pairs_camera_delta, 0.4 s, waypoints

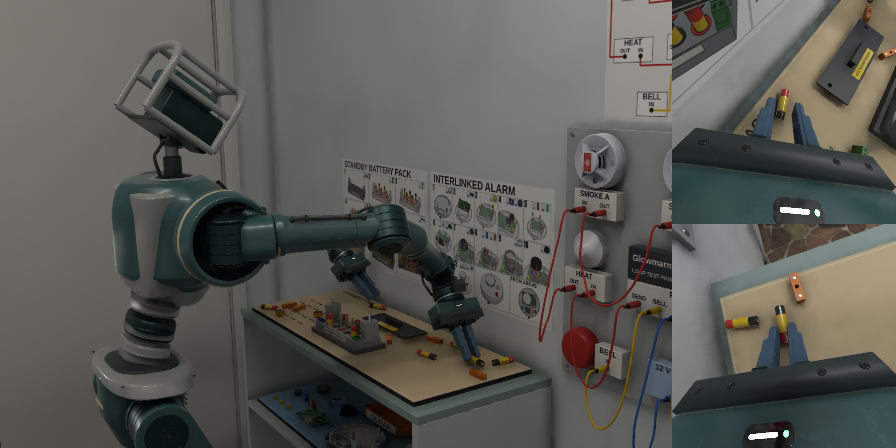R 294 284 1704, 29 88 -38, -90 11 -43, 13. L 98 190 2134, 60 75 -27, -57 17 -80, 25. Base. Camera 646, -3 -98 -19

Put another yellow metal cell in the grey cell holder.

R: position x=-80 y=-58 z=-1 rotation rx=+13.7 ry=+10.7 rz=-11.0 grip=-13 | L: position x=+0 y=+0 z=+0 | base forward=+0 left=+0 turn_left=+0.0
